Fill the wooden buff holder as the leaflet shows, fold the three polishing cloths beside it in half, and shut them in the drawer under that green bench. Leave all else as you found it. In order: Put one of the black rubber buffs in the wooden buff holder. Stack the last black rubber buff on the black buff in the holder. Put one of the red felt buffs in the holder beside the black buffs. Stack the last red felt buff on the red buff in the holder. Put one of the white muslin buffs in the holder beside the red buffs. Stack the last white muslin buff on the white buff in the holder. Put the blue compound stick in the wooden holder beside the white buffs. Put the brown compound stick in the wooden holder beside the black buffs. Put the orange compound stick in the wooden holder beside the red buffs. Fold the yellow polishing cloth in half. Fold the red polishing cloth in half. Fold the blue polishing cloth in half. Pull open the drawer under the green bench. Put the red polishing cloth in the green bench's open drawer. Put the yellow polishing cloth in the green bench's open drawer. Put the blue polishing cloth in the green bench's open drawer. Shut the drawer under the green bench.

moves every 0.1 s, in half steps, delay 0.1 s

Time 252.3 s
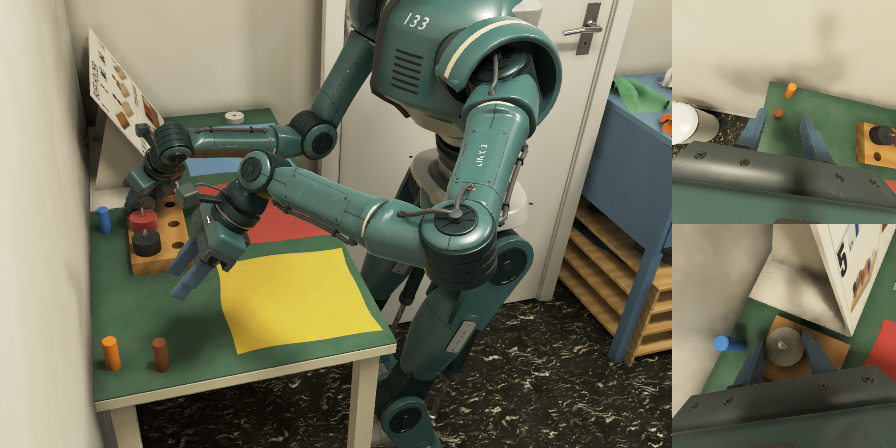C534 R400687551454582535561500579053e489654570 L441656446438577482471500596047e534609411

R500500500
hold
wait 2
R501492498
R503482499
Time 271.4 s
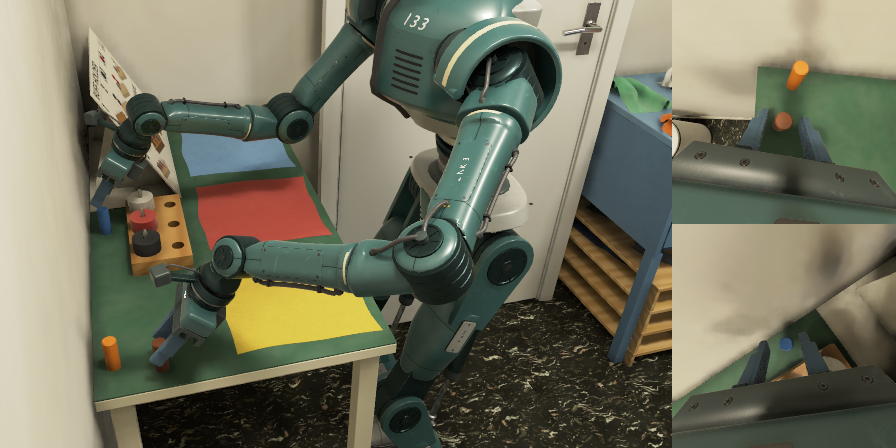C534 R385677538448585504508500600042e477647573 L432687443439579492487500599044e529620417

R496528501
R496530501
R497526501
R500522500
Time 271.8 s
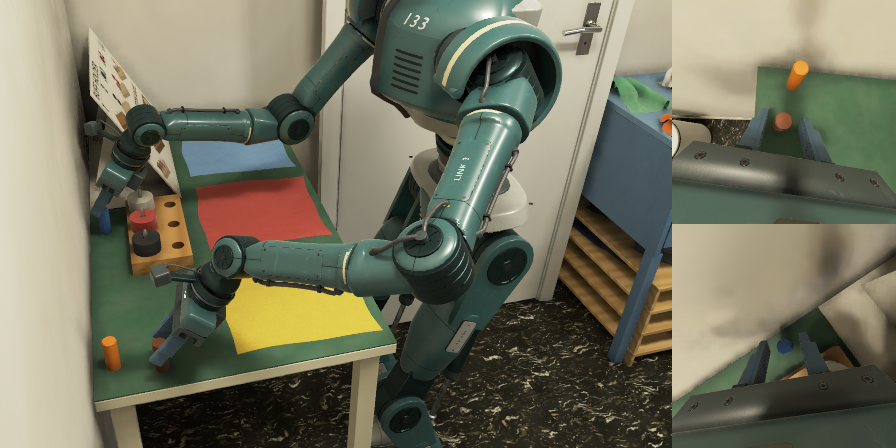C534 R384683538448585504508500600042e477647573 L432687443439579492487500599044e529620417

R500518500
R500514500
R500510500
R500506500
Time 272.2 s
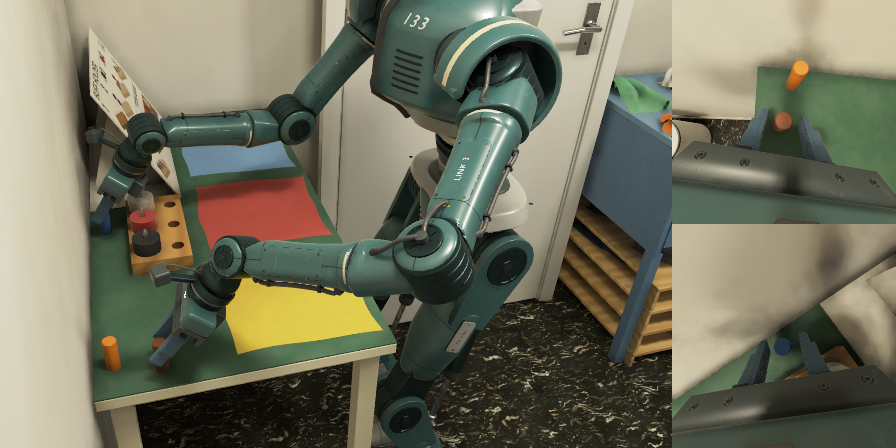C534 R384686538448585504508500600042e477648573 L432687443439579492487500599044e529620417

hold
hold
hold
R500500500500500500495 L500500500500500500495
hold
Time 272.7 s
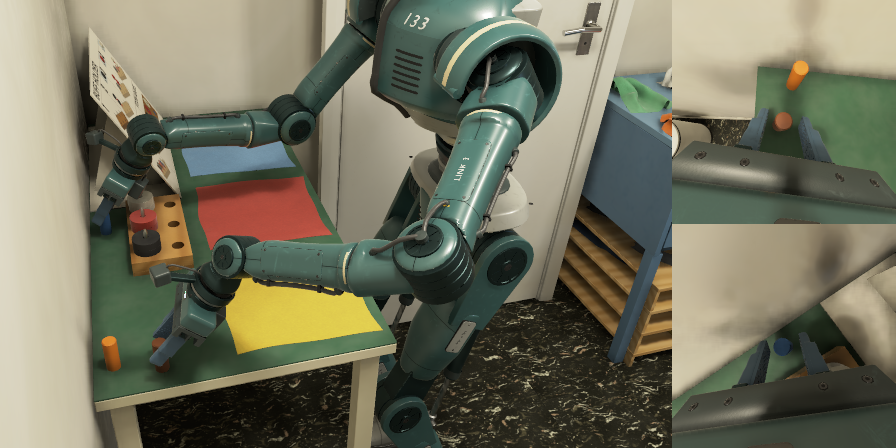C534 R384687538448585504508500600041e477648573 L432687443439579492487500599039e529620417

R500500500500500500495 L500500500500500500495
R500500500500500500495
L500500500500500500495
R500500500500500500495
